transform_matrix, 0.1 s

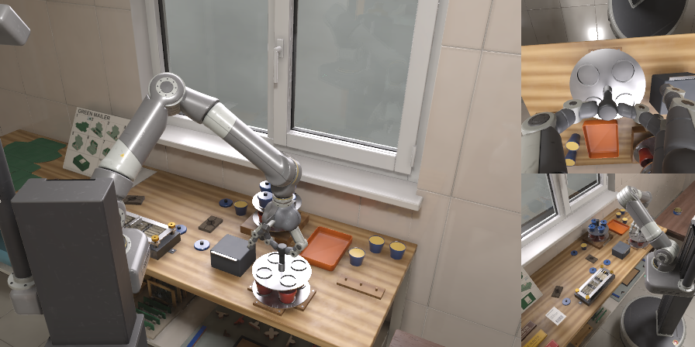R 198 -493 167, 0 0 -100, 60 80 0, 28, tips 0 -27 157, 30 96 176, 0 24 159, -30 95 176. Base. Camera -1019 -420 1098, 88 -1 -48, -1 -100 0
matrix: -0.802 0.597 0.003 0.198 0.597 0.802 0.002 -0.493 -0.002 0.003 -1.000 0.167; gripper: 0.028; thumb: 0.000 -0.027 0.157; index: 0.030 0.096 0.176; middle: 0.000 0.024 0.159; ring: -0.030 0.095 0.176
base: 0.000 0.000 0.000

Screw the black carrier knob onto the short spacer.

matrix: -0.804 0.595 0.003 0.199 0.595 0.804 0.002 -0.494 -0.001 0.004 -1.000 0.166; gripper: 0.037; thumb: 0.000 -0.032 0.157; index: 0.030 0.111 0.168; middle: 0.000 0.030 0.159; ring: -0.030 0.110 0.168
